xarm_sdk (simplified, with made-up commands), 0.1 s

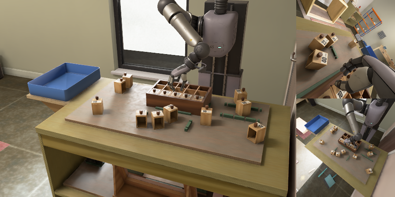R 499 -82 138, -1 -3 -100, 37 -93 2, 21, tips 13 23 105, 20 56 105, 5 56 105, -8 34 55. Base. Camera 1660 297 721, -81 -37 -46, -40 92 -3
arm.set_servo_cartesian([498.8, -82.3, 138.3, 178.6, 0.8, 21.5])
arm.set_gripper_position(219)
arm.move_thumb(12.7, 22.6, 104.6)
arm.move_index(20.3, 55.9, 105.0)
arm.move_middle(5.2, 56.1, 105.5)
arm.move_ring(-8.3, 33.8, 55.2)
base.move(0.0, 0.0, 0.0)

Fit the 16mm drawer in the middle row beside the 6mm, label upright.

arm.set_servo_cartesian([513.2, -14.9, 137.6, 179.6, 0.2, 39.5])
arm.set_gripper_position(217)
arm.move_thumb(12.0, 22.0, 104.6)
arm.move_index(20.2, 55.8, 105.0)
arm.move_middle(5.3, 55.9, 105.4)
arm.move_ring(-8.3, 34.3, 54.7)
base.move(0.0, -0.2, 0.0)
